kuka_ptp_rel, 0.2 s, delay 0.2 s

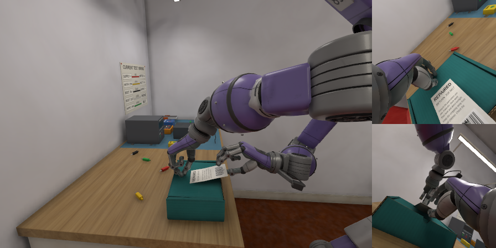R joints 50 22 -61 118 -66 -64 77, 524 -6 103, 88 3 -47, 47 1 88, 21, tips 15 28 124, 24 64 125, 6 64 125, -10 41 66. L joints 131 17 -112 79 70 -50 62, 644 -2 79, -4 0 -100, -97 23 4, 0, tips 16 -47 121, 23 -72 124, 6 -53 124, -10 -42 60. Torso joints 327. Base. Camera 562 522 375, 13 -96 -25, -99 -13 -2

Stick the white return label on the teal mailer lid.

R: PTP_REL {A1 0.02, A2 0.00, A3 0.02, A4 -0.06, A5 0.04, A6 0.03, A7 0.04}
R: GRIP(20.9)
L: PTP_REL {A1 -0.05, A2 -0.06, A3 0.00, A4 -0.15, A5 0.06, A6 0.02, A7 -0.10}
L: GRIP(6.7)
L: SET_thumb({thumb_x -1.6, thumb_y 10.8, thumb_z 4.0})
L: SET_index({index_x 0.1, index_y -5.8, index_z 0.4})
L: SET_middle({middle_x 0.7, middle_y -5.2, middle_z 2.7})
L: SET_ring({ring_x 0.0, ring_y -0.4, ring_z -1.1})
